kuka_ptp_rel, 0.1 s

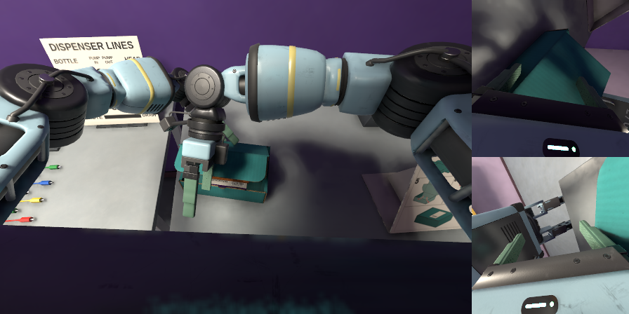R joints 109 3 -100 86 133 -81 -7, 307 83 213, -65 12 -75, 74 -8 -66, 109. L joints 104 13 -124 48 -15 71 140, 538 43 111, -39 -66 -65, -59 -37 72, 110. Torso joints 466. Base. Head 2 56. Camera 146 3 592, 56 2 -83, 4 -100 0

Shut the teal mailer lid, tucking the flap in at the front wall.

R: PTP_REL {A1 -0.02, A2 -0.05, A3 -1.14, A4 1.60, A5 -3.03, A6 2.37, A7 1.11}
R: GRIP(110.0)
L: PTP_REL {A1 0.21, A2 0.31, A3 -0.03, A4 0.74, A5 -0.26, A6 -0.57, A7 -0.23}
L: GRIP(109.6)
